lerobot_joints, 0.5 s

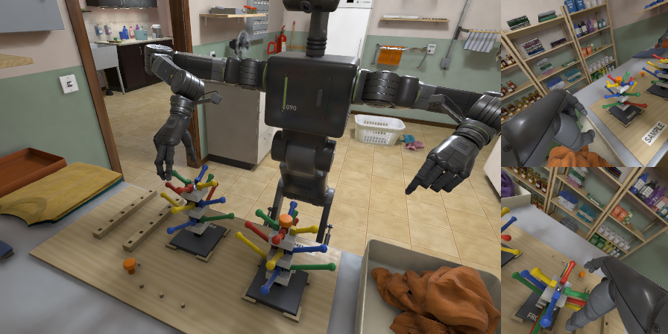R joints 110 66 -109 125 63 -63 71, 444 -239 267, 3 10 -99, 100 -3 3, 96, tips 15 -12 123, 24 106 124, 6 105 125, -10 40 66, -21 39 59. L joints 114 103 -105 127 102 -46 10, 361 325 313, 15 -39 -91, -93 26 -26, 18, tips 15 -24 124, 16 -70 125, 6 -44 74, -10 -40 66, -22 -39 60. Torso joints 374. Base. Camera 959 189 644, -80 -34 -50, -40 92 2
{"right_j1.pos": 110.1, "right_j2.pos": 65.9, "right_j3.pos": -108.8, "right_j4.pos": 125.0, "right_j5.pos": 62.6, "right_j6.pos": -62.8, "right_j7.pos": 70.7, "right_grip.pos": 100, "right_thumb_x.pos": 15.0, "right_thumb_y.pos": -12.4, "right_thumb_z.pos": 122.9, "right_index_x.pos": 23.5, "right_index_y.pos": 106.0, "right_index_z.pos": 124.0, "right_middle_x.pos": 6.1, "right_middle_y.pos": 105.1, "right_middle_z.pos": 125.2, "right_ring_x.pos": -10.3, "right_ring_y.pos": 40.1, "right_ring_z.pos": 65.8, "right_little_x.pos": -21.4, "right_little_y.pos": 38.6, "right_little_z.pos": 59.2, "left_j1.pos": 114.2, "left_j2.pos": 103.3, "left_j3.pos": -105.3, "left_j4.pos": 127.2, "left_j5.pos": 102.0, "left_j6.pos": -45.5, "left_j7.pos": 9.6, "left_grip.pos": 19, "left_thumb_x.pos": 15.1, "left_thumb_y.pos": -23.8, "left_thumb_z.pos": 124.0, "left_index_x.pos": 15.6, "left_index_y.pos": -69.9, "left_index_z.pos": 125.3, "left_middle_x.pos": 6.0, "left_middle_y.pos": -43.8, "left_middle_z.pos": 74.1, "left_ring_x.pos": -9.7, "left_ring_y.pos": -40.4, "left_ring_z.pos": 65.9, "left_little_x.pos": -21.6, "left_little_y.pos": -39.1, "left_little_z.pos": 59.9, "t1.pos": 373.8, "forward.pos": 0.0, "left.pos": 0.0, "turn_left.pos": 0.0}

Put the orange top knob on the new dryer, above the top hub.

{"right_j1.pos": 109.0, "right_j2.pos": 62.8, "right_j3.pos": -108.3, "right_j4.pos": 119.7, "right_j5.pos": 64.4, "right_j6.pos": -60.6, "right_j7.pos": 66.6, "right_grip.pos": 76, "right_thumb_x.pos": 14.9, "right_thumb_y.pos": 4.6, "right_thumb_z.pos": 124.4, "right_index_x.pos": 23.6, "right_index_y.pos": 88.3, "right_index_z.pos": 125.1, "right_middle_x.pos": 6.0, "right_middle_y.pos": 90.5, "right_middle_z.pos": 125.0, "right_ring_x.pos": -10.4, "right_ring_y.pos": 40.0, "right_ring_z.pos": 66.0, "right_little_x.pos": -21.1, "right_little_y.pos": 38.6, "right_little_z.pos": 59.2, "left_j1.pos": 114.2, "left_j2.pos": 103.3, "left_j3.pos": -105.3, "left_j4.pos": 127.1, "left_j5.pos": 102.0, "left_j6.pos": -45.5, "left_j7.pos": 9.6, "left_grip.pos": 18, "left_thumb_x.pos": 15.1, "left_thumb_y.pos": -23.9, "left_thumb_z.pos": 124.0, "left_index_x.pos": 15.5, "left_index_y.pos": -69.5, "left_index_z.pos": 125.2, "left_middle_x.pos": 5.9, "left_middle_y.pos": -43.9, "left_middle_z.pos": 74.3, "left_ring_x.pos": -9.7, "left_ring_y.pos": -40.5, "left_ring_z.pos": 65.9, "left_little_x.pos": -21.1, "left_little_y.pos": -39.1, "left_little_z.pos": 59.3, "t1.pos": 373.8, "forward.pos": 0.1, "left.pos": -0.1, "turn_left.pos": 0.0}
